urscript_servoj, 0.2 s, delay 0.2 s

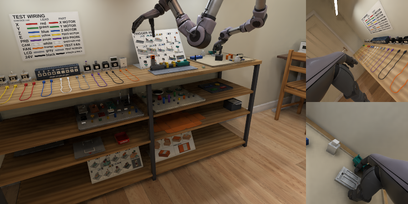R joints 1 37 67 27 -37 20, 440 -613 875, 1 0 -100, 89 -45 0, 34, tips 15 13 124, 23 80 126, 5 43 74, -11 40 66, -27 38 59. L joints 10 16 130 155 106 -143, 472 334 1141, 12 23 -97, -62 -74 -25, 96, tips 15 12 123, 26 -105 124, 5 -106 125, -16 -106 122, -40 -102 103. Torso joints 701. Base. Camera -364 1229 1236, 61 -69 -39, -76 -65 -5
servoj([0.0170, 0.6494, 1.1731, 0.4719, -0.6464, 0.3496]) # right
rq_move(166) # right
set_thumb([0.015, 0.013, 0.124]) # right
set_index([0.023, 0.080, 0.126]) # right
set_middle([0.005, 0.043, 0.074]) # right
set_ring([-0.011, 0.040, 0.066]) # right
set_little([-0.027, 0.038, 0.059]) # right
servoj([0.1782, 0.2865, 2.2720, 2.7049, 1.8508, -2.5044]) # left
rq_move(0) # left
set_thumb([0.015, 0.012, 0.123]) # left
set_index([0.026, -0.105, 0.124]) # left
set_middle([0.005, -0.106, 0.125]) # left
set_ring([-0.016, -0.106, 0.122]) # left
set_little([-0.040, -0.102, 0.103]) # left
set_torso([0.701])
set_base([0.000, 0.000, 0.0000])

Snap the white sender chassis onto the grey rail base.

servoj([0.0339, 0.6322, 1.1336, 0.4688, -0.6244, 0.3276]) # right
set_thumb([0.015, 0.014, 0.124]) # right
set_index([0.023, 0.079, 0.126]) # right
set_little([-0.027, 0.038, 0.060]) # right
servoj([0.1778, 0.2876, 2.2723, 2.7062, 1.8514, -2.5036]) # left
set_base([0.000, 0.000, -0.0001])
